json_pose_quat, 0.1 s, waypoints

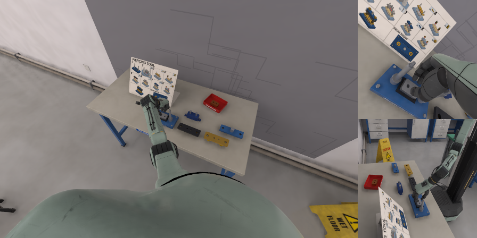R 612 469 888, 1 -6 -100, 100 8 0, 19, tips 19 37 148, 31 75 150, 8 75 150, -13 48 80. Base. Camera 94 36 1713, 51 29 -81, 49 -87 0
{"arm": {"position": [0.612, 0.469, 0.888], "rotation": [0.021, 0.679, 0.734, -0.019], "gripper": 0.019, "thumb": [0.019, 0.037, 0.148], "index": [0.031, 0.075, 0.150], "middle": [0.008, 0.075, 0.150], "ring": [-0.013, 0.048, 0.080]}, "base": [0.000, 0.000, 0.000]}

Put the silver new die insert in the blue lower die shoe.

{"arm": {"position": [0.612, 0.469, 0.896], "rotation": [0.007, 0.682, 0.731, -0.006], "gripper": 0.046, "thumb": [0.019, 0.022, 0.148], "index": [0.031, 0.090, 0.150], "middle": [0.008, 0.090, 0.150]}}
